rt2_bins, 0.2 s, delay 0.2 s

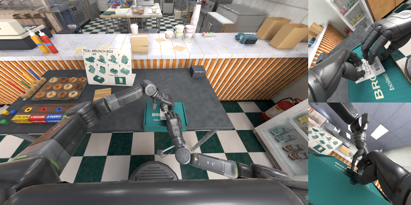R 384 -86 115, 84 14 -52, 51 8 85, 22, tips 15 26 124, 21 62 126, 4 63 125, -13 63 121, -27 65 109. L 444 -91 105, 0 -3 -100, -6 100 -3, 20, tips 15 -29 124, 21 -65 125, 4 -64 125, -12 -65 122, -27 -67 109. Base. Head -1 51. Camera 68 -2 657, 62 -1 -78, -2 -100 0

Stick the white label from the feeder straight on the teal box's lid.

0 115 128 130 128 128 128 208 128 130 129 128 128 128 128 128 128 128 128 128 128 128 128 127 128 128 128 128 128 198 128 128 128 128 128 128 128 128 128 128 128 128 128 128 128 128 128 128 128 128
